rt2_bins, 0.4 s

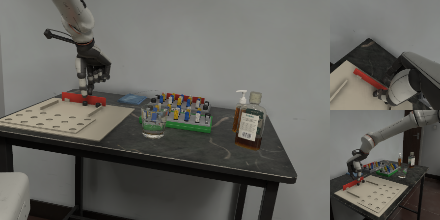R 874 -189 807, -1 1 -100, 92 -39 -1, 12, tips 21 42 177, 22 90 179, 9 62 105, -14 57 94, -30 55 84. Base. Camera -288 -203 1078, 93 -24 -27, -22 -97 9

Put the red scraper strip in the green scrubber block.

0 128 128 118 128 128 128 255 128 133 128 129 120 128 128 128 128 128 128 128 128 128 128 128 128 128
